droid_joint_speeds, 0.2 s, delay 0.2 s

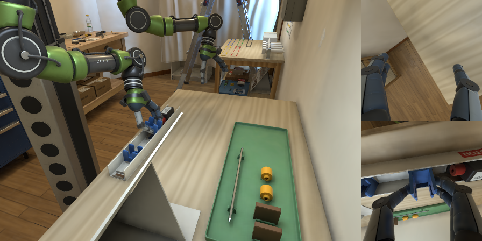R joints -52 -24 104 -27 -111 -5, 271 -136 52, 40 -9 -91, 43 90 10, 31, tips 0 -23 144, 12 25 146, -12 26 147. L joints 8 16 75 21 -112 21, 563 232 104, 29 -9 -95, -84 -49 -22, 126, tips 0 75 145, 12 -74 147, -12 -74 147. Torso joints 815. Base. Camera 324 -798 454, 6 86 -50, 100 -8 -2

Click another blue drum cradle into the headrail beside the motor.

[0.02, -0.03, 0.11, -0.01, -0.04, -0.10, 0.87, 0.000, 0.000, 0.000, 0.000, 0.000, 0.000, 0.000, 0.000, 0.000, 0.00, 0.00, 0.00, 0.00, 0.00, 0.00, 0.00, 0.000, 0.000, 0.000, 0.000, 0.000, 0.000, 0.000, 0.000, 0.000, 0.001, 0.000, 0.000, 0.00]
